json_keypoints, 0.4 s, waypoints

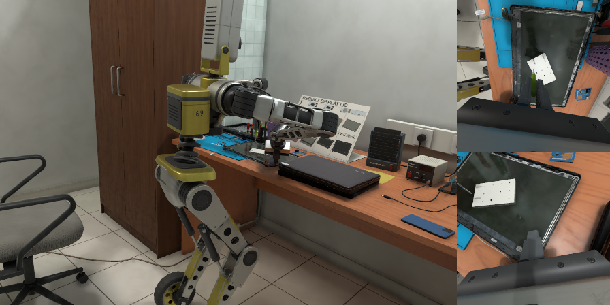R 406 46 772, 37 50 -78, 79 -61 -2, 0. L 391 201 895, -1 2 -100, 100 6 -1, 10. Base. Camera -671 -1324 1320, 49 82 -29, 86 -50 4
{"right": {"points": [361.2, -14.8, 865.1, 398.1, 51.8, 771.8, 413.9, 39.5, 771.4]}, "left": {"points": [391.9, 198.1, 1015.2, 405.8, 201.9, 895.1, 375.6, 200.0, 895.4]}, "base": [0.0, 0.0, 0.000]}

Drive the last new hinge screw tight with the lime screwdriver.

{"right": {"points": [362.0, -13.9, 863.1, 398.9, 52.7, 769.8, 414.6, 40.4, 769.4]}, "left": {"points": [407.5, 176.8, 1014.6, 415.7, 184.4, 894.7, 397.5, 175.6, 894.6]}, "base": [-0.1, 0.0, 0.000]}
